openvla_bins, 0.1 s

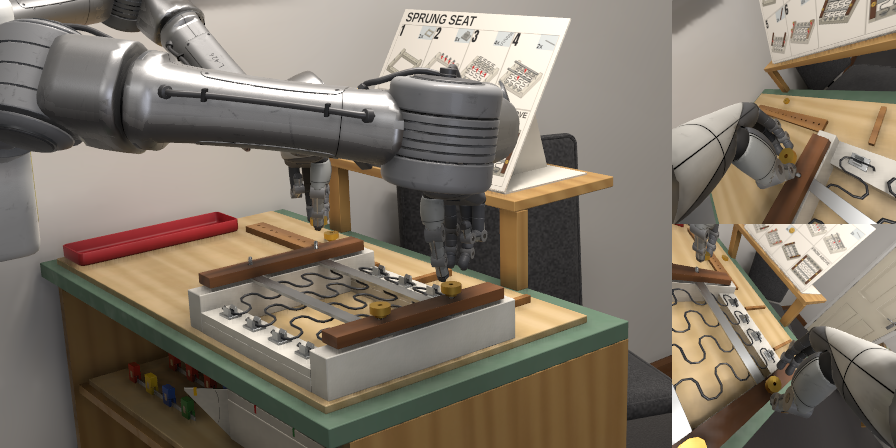R 150 53 1488, 5 96 26, 47 -25 85, 37, tips 14 23 134, 26 77 135, 6 77 135, -11 44 72. L -28 -11 1761, 6 95 30, 6 30 -95, 20, tips 15 -32 134, 26 -67 135, 7 -68 135, -11 -47 60. Base. Camera 592, -5 -96 -26

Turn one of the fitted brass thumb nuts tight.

128 128 128 128 128 128 71 128 133 127 127 125 127 128 126 127 128 129 126 127 130 125 128 122 126 12 128 128 128 128 128 128 128 128 128 128 128 128 128 128 128
